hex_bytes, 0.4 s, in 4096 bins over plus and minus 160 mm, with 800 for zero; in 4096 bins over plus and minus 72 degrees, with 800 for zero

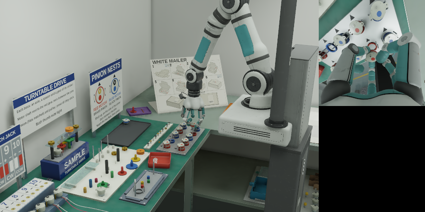R 171 815 1939, 1 100 0, 95 -1 -31, 28, tips 0 -21 147, 26 -8 109, 13 18 147, -14 18 147, -26 -8 109. Camera 885, 0 35 94, 100 0 0

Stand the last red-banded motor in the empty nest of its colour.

8028048378057FE7FAEAF800800800800800800800800800800800800800800800
